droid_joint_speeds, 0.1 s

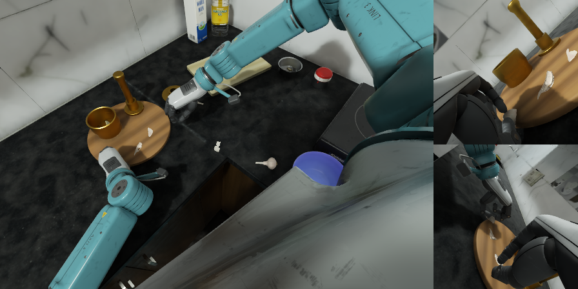R joints 101 44 -139 86 12 26 55, 504 -195 88, 19 22 -96, 19 95 25, 0, tips 15 36 124, 16 58 126, 6 44 74. L joints 28 6 -61 85 -38 -69 78, 516 19 19, 44 5 -90, -89 -12 -44, 3, tips 18 -34 105, 18 -62 106, 6 -43 70. Torso joints 361. Base. Head -37 57. Camera 106 -42 583, 43 -32 -84, -60 -80 0

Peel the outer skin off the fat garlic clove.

[-0.01, -0.01, 0.00, -0.02, 0.00, 0.01, 0.00, 1.00, 0.000, 0.000, 0.000, 0.000, 0.000, 0.000, 0.000, 0.000, 0.000, -0.02, -0.02, 0.01, -0.14, 0.04, 0.07, 0.02, 0.96, 0.001, 0.016, 0.001, 0.001, -0.018, 0.004, 0.000, 0.001, 0.015, 0.000, 0.000, 0.000, 0.00, 0.00, 0.00]
